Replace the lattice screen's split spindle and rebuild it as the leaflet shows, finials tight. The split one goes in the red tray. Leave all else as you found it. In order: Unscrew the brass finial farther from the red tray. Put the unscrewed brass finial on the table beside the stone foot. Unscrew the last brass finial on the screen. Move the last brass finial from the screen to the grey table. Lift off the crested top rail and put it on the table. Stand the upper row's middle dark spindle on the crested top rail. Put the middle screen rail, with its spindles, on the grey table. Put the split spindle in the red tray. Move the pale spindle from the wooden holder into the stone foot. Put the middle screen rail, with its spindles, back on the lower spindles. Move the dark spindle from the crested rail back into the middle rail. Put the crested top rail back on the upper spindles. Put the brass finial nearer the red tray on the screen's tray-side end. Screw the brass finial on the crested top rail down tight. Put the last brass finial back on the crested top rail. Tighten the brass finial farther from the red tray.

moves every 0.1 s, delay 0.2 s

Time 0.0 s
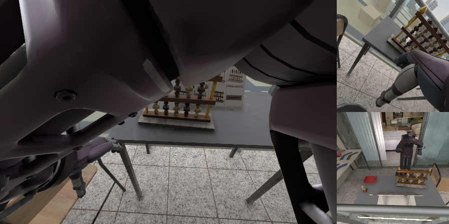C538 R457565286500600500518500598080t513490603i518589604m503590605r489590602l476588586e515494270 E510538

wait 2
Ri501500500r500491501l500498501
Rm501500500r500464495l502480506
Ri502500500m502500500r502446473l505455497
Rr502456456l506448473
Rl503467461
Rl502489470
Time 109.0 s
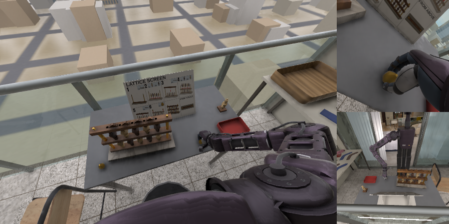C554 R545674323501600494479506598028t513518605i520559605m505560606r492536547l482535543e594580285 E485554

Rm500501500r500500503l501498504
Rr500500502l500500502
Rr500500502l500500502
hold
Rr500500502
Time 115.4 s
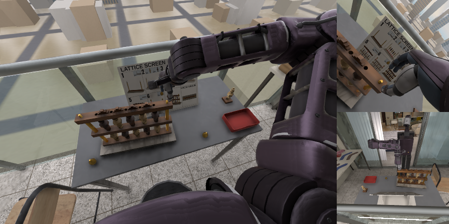C554 R492577328501600497463503593040t512513605i520565605m505566606r492534555l482533550e568525313 E485554

R443509483502495501500e439487504
R450516483501495501500e446502507
R461516486500495501500e460507506
R474511489
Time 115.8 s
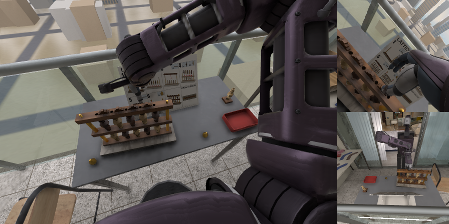C554 R468575323501600499457501590040t512513605i520565605m505566606r492534555l482533550e541509314 E485554

R488505494501498501500
hold
R500500499500500501500
R500500499
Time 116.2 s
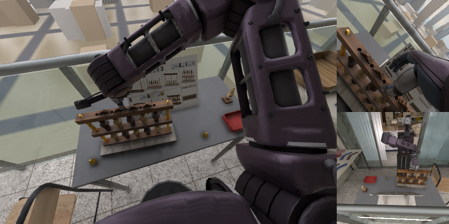C554 R456580318501600500453501588040t512513605i520565605m505566606r492534555l482533550e529512315 E485554

hold
Rt500497500i498507500m498503500r500497506l502498505
Rr499501511l501501509
Rr498504513l499503511
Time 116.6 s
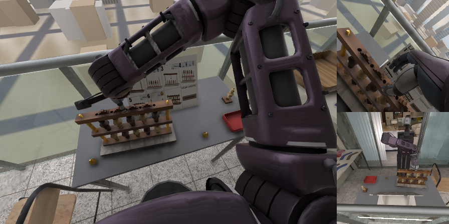C554 R456580318500600500453500588041t512512605i520566605m505566606r492533555l482533550e529512316 E485554

Rr499506514l498505512
Rr499509513l498507511
Rr500511513l498508510
Rr499511511l499507509
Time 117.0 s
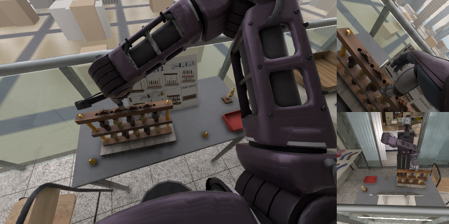C554 R456580318500600500453500588048t512510605i518572605m503569606r491536572l481535564e529512316 E485554

Rr500508509l500504507
Rr500505507l500503506
Rr500504507l500503505
Rr500504506l500503505
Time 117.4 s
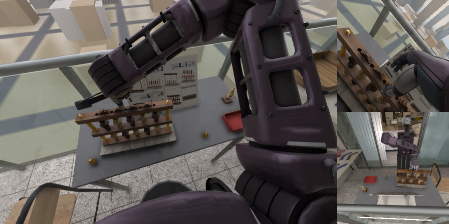C554 R456580318500600500453500588048t512510605i518572605m503569606r490549586l480543575e529512316 E485554

Rr500504506l500503505
Rr500505506l500504505
Rr500505505l499504505
Rr500506505l499505504
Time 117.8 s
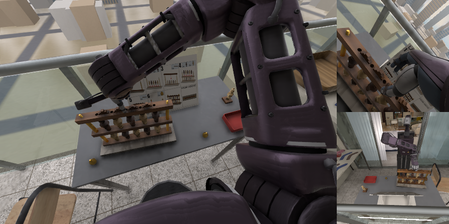C554 R456580318500600500453500588048t513510605i518572605m503569606r490553593l480546581e529512316 E485554

Rr499506505l499505504
R500500498r499506504l499505504
Rl499505503
Rl499505503
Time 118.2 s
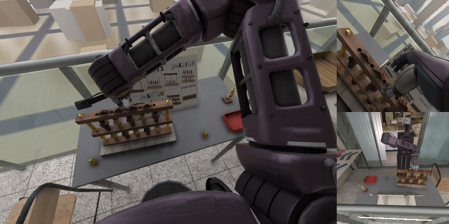C554 R456580318500600500453500588048t513510605i518572605m503569606r490560600l479552587e529512316 E485554

R499499499l499506502
R499500499l499505502
R499509499
R499520498
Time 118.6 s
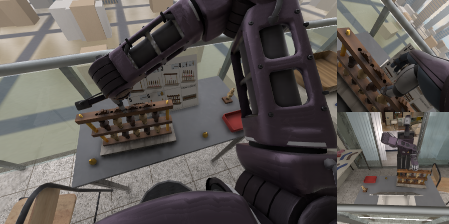C554 R457580318500600500453500588048t512509605i518572605m503569606r489564602l477559591e529512316 E485554

R499526498
R499525499
R500517499
hold
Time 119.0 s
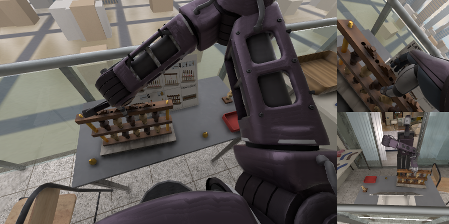C554 R456589318500600500453500588048t512509605i518572605m503569606r489564602l477562592e527516318 E485554

hold
hold
Rt500504500i500496500r500496500
R499500499t500516500i500485500r500485500
hold
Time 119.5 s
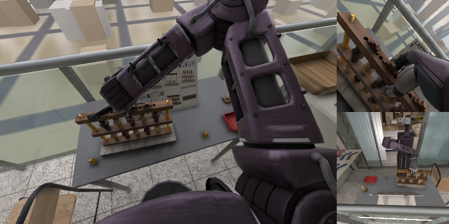C554 R457592318500600500453500588048t512509605i518572605m503569606r489564602l477562592e526519319 E485554

hold
Rt500509499i499488499r501489498
Rt501515497i499487498r502487497
Rt501520495
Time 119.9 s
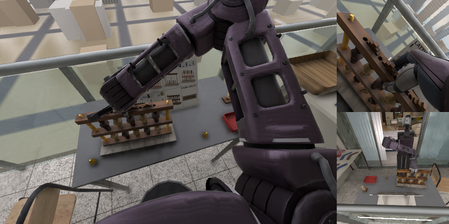C554 R456591318500600500453500588034t512519606i518562606m503569606r489553604l477562592e526519319 E485554

Rt501525492
Rt501530489
Rt501531488
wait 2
R499499499501500500500
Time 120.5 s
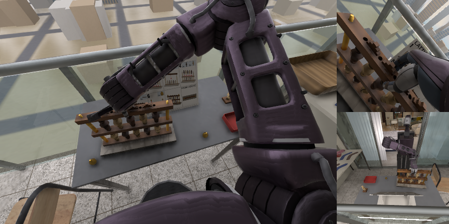C554 R457591318500600500453500588032t513521605i518563606m503569606r489554605l477562592e526519319 E485554

R499498500
R499495499
R499491499e501491496
R499488499
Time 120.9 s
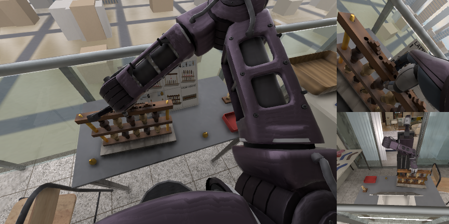C554 R457591318500600501453499588032t513522605i518564606m503569606r489555605l477562592e526519319 E485554

R499487499
R500491499
hold
R499499499501500500500
